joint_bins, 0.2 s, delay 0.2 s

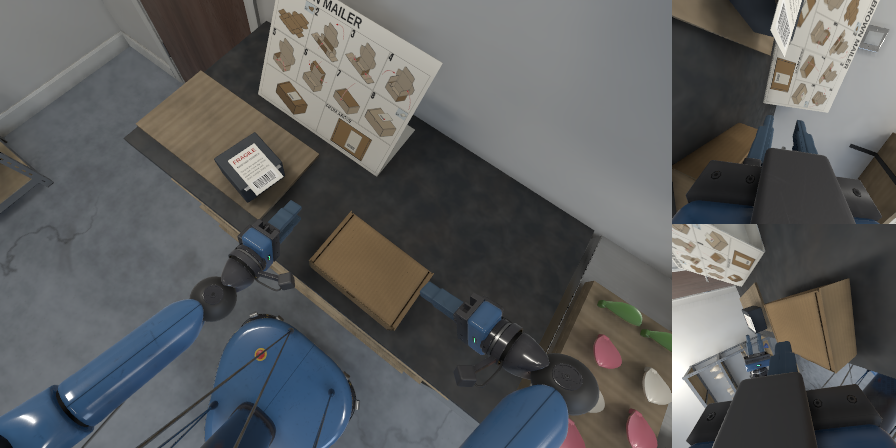R joints 10 4 92 57 -95 7, 485 -96 156, 11 83 -54, -12 -53 -84, 0. L joints -6 -29 103 83 10 13, 449 213 126, 97 7 -25, 24 8 97, 30. Torso joints 845. Base. Camera 310 27 726, 28 16 -95, 62 -78 5

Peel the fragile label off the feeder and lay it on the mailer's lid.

122 131 128 120 130 126 1 104 132 118 133 184 139 81 128 128 128 128
